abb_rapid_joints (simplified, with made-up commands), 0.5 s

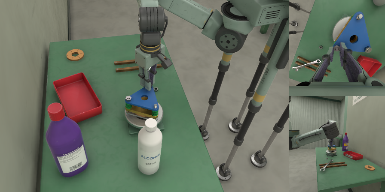R joints 45 106 -68 116 -65 102 -40, 604 111 141, 0 -1 -100, 90 44 -1, 17. Torso joints 511. Base. Camera 847 765 816, -22 -64 -73, -95 31 2
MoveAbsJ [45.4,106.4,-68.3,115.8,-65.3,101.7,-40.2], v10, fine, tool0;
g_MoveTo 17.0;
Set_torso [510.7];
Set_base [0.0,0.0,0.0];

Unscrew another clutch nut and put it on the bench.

MoveAbsJ [44.1,105.6,-67.8,114.9,-66.0,102.7,-101.6], v20, fine, tool0;
g_MoveTo 11.9;
Set_torso [511.6];
